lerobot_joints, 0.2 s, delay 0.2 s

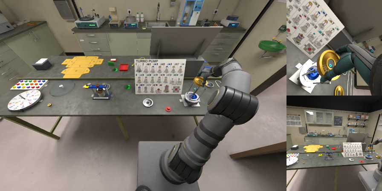R joints 38 24 3 79 28 48 -49, 533 -246 238, 2 1 -100, 100 1 2, 81, tips 13 -10 103, 17 83 105, 4 84 105. Torso joints 570. Base. Head 0 50. Camera 17 158 688, 64 0 -77, 0 -100 0
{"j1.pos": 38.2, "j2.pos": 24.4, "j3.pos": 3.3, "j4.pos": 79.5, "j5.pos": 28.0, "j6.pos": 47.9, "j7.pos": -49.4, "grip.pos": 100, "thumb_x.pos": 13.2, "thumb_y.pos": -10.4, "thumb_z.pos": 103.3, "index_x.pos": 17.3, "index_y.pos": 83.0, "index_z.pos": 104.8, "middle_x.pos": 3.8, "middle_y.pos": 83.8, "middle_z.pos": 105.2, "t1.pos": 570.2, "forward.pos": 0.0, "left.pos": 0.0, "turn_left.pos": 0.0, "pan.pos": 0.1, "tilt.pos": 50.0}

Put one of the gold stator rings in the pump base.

{"j1.pos": 39.1, "j2.pos": 26.2, "j3.pos": 3.3, "j4.pos": 79.3, "j5.pos": 28.5, "j6.pos": 46.3, "j7.pos": -51.2, "grip.pos": 82, "thumb_x.pos": 12.3, "thumb_y.pos": 13.7, "thumb_z.pos": 107.3, "index_x.pos": 16.3, "index_y.pos": 67.1, "index_z.pos": 106.0, "middle_x.pos": 3.7, "middle_y.pos": 74.4, "middle_z.pos": 105.2, "t1.pos": 570.2, "forward.pos": 0.0, "left.pos": -0.1, "turn_left.pos": 0.0, "pan.pos": 0.1, "tilt.pos": 50.0}
